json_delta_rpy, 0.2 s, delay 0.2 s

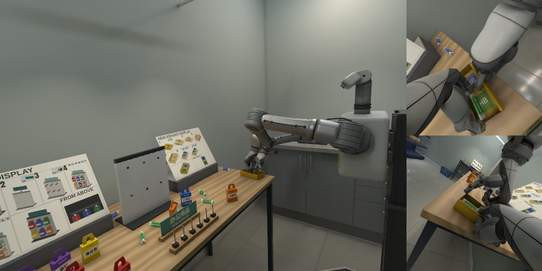R 644 -132 -4, 4 20 -98, 19 96 21, 0, tips 27 85 102, 31 119 131, 5 43 70, -10 41 64. L 618 -40 37, -38 20 -90, -91 13 41, 51, tips 11 -5 134, 15 -98 135, 7 -47 80, -11 -44 71. Base. Camera 5 1235 553, 62 -76 -17, -78 -62 -7

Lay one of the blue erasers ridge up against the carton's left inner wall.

{"left": {"position": {"x": -0.9, "y": -0.2, "z": 0.0}}}
